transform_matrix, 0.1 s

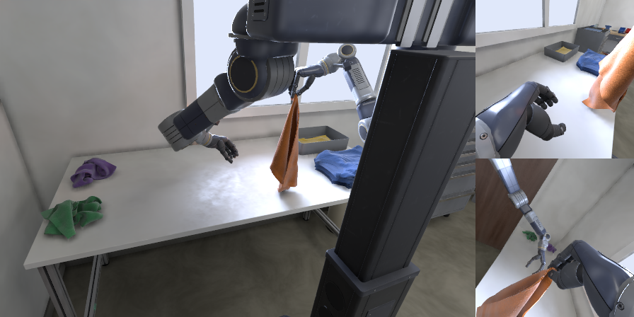R 474 -128 1258, 10 38 -92, 22 89 39, 0, tips 15 41 123, 21 52 126, 4 48 125, -13 47 121, -28 49 110. L 553 85 980, -41 -51 -76, -77 63 0, 46, tips 15 -16 125, 21 -77 125, 4 -77 125, -12 -78 122, -28 -80 109. Base. Camera -390 439 1491, 83 -33 -46, -35 -93 4
right matrix: -0.971 0.218 0.095 0.474 0.238 0.893 0.382 -0.128 -0.001 0.394 -0.919 1.258; gripper: 0.000; thumb: 0.015 0.041 0.123; index: 0.021 0.052 0.126; middle: 0.004 0.048 0.125; ring: -0.013 0.047 0.121; little: -0.028 0.049 0.110
left matrix: -0.479 -0.774 -0.414 0.553 -0.584 0.634 -0.507 0.085 0.655 -0.001 -0.756 0.980; gripper: 0.046; thumb: 0.015 -0.016 0.125; index: 0.021 -0.077 0.125; middle: 0.004 -0.077 0.125; ring: -0.012 -0.078 0.122; little: -0.028 -0.080 0.109
base: 0.000 0.000 0.000

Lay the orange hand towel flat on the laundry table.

right thumb: 0.022 0.080 0.099; index: 0.018 0.024 0.112; middle: 0.005 0.036 0.118
